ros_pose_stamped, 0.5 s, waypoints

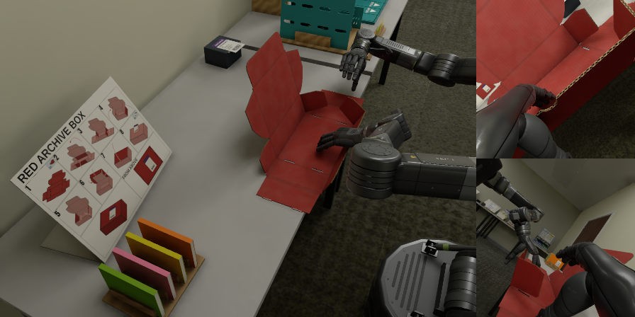R 538 -240 877, -5 76 -64, -4 64 76, 96, tips 18 -12 123, 21 106 124, 4 106 125, -13 107 122, -28 105 102. L 490 26 785, 18 -2 -98, -97 13 -18, 96, tips 15 13 123, 21 -106 124, 4 -107 125, -12 -107 122, -28 -105 102. Base. Camera 327 964 1647, 35 -63 -69, -89 -46 -3
right_pose: {position: {x: 0.5383, y: -0.2396, z: 0.8767}, orientation: {x: 0.030, y: -0.906, z: -0.422, w: 0.012}}
right_gripper: {position: 0.0960}
right_thumb: {thumb_x: 0.0179, thumb_y: -0.0118, thumb_z: 0.1233}
right_index: {index_x: 0.0212, index_y: 0.1062, index_z: 0.1240}
right_middle: {middle_x: 0.0039, middle_y: 0.1062, middle_z: 0.1251}
right_ring: {ring_x: -0.0128, ring_y: 0.1072, ring_z: 0.1217}
right_little: {little_x: -0.0283, little_y: 0.1048, little_z: 0.1019}
left_pose: {position: {x: 0.4899, y: 0.0264, z: 0.7855}, orientation: {x: -0.654, y: 0.751, z: -0.067, w: 0.061}}
left_gripper: {position: 0.0960}
left_thumb: {thumb_x: 0.0153, thumb_y: 0.0125, thumb_z: 0.1228}
left_index: {index_x: 0.0213, index_y: -0.1062, index_z: 0.1241}
left_middle: {middle_x: 0.0037, middle_y: -0.1065, middle_z: 0.1253}
left_ring: {ring_x: -0.0122, ring_y: -0.1073, ring_z: 0.1218}
left_little: {little_x: -0.0283, little_y: -0.1047, little_z: 0.1021}
base: {forward: 0.0000, left: 0.0000, turn_left: 0.000}

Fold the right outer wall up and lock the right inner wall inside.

right_pose: {position: {x: 0.5105, y: -0.2602, z: 0.8561}, orientation: {x: -0.059, y: -0.886, z: -0.458, w: -0.037}}
right_gripper: {position: 0.0660}
right_thumb: {thumb_x: 0.0151, thumb_y: 0.0066, thumb_z: 0.1241}
right_index: {index_x: 0.0211, index_y: 0.0836, index_z: 0.1253}
right_middle: {middle_x: 0.0039, middle_y: 0.0879, middle_z: 0.1250}
right_ring: {ring_x: -0.0127, ring_y: 0.0894, ring_z: 0.1218}
right_little: {little_x: -0.0280, little_y: 0.0965, little_z: 0.1061}
left_pose: {position: {x: 0.4889, y: 0.0273, z: 0.7761}, orientation: {x: -0.652, y: 0.755, z: -0.052, w: 0.045}}
left_gripper: {position: 0.0950}
left_thumb: {thumb_x: 0.0154, thumb_y: 0.0125, thumb_z: 0.1228}
left_index: {index_x: 0.0218, index_y: -0.1061, index_z: 0.1234}
left_middle: {middle_x: 0.0046, middle_y: -0.1050, middle_z: 0.1271}
left_ring: {ring_x: -0.0121, ring_y: -0.1072, ring_z: 0.1218}
left_little: {little_x: -0.0283, little_y: -0.1044, little_z: 0.1024}
base: {forward: 0.0004, left: 0.0000, turn_left: 0.000}
